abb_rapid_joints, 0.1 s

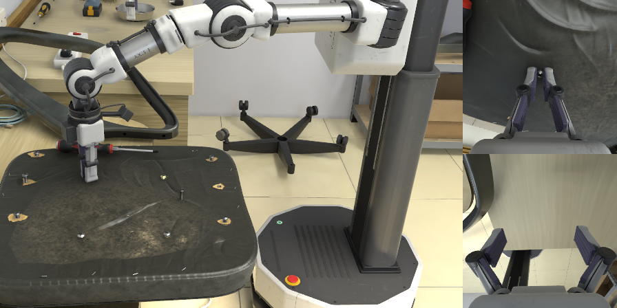R joints 127 0 67 0 -60 0, 679 -248 239, 0 0 -100, 0 -100 0, 96. L joints 99 17 33 -3 -65 -165, 719 441 91, 0 0 -100, -51 86 -1, 10. Torso joints 599. Camera 516 1561 767, -8 -87 -49, -100 6 5
T_ROB_R: MoveAbsJ [126.8,0.0,66.9,-0.1,-59.8,0.1], vmax, fine, tool0;
T_ROB_R: g_MoveTo 96.0;
T_ROB_L: MoveAbsJ [98.8,17.2,33.0,-2.5,-65.0,-165.1], vmax, fine, tool0;
T_ROB_L: g_MoveTo 9.7;
Set_torso [598.6];

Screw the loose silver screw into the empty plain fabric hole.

T_ROB_R: MoveAbsJ [126.7,0.0,66.8,-0.1,-59.8,0.1], vmax, fine, tool0;
T_ROB_L: MoveAbsJ [98.7,17.2,33.1,-2.4,-64.9,-159.2], vmax, fine, tool0;
T_ROB_L: g_MoveTo 9.4;
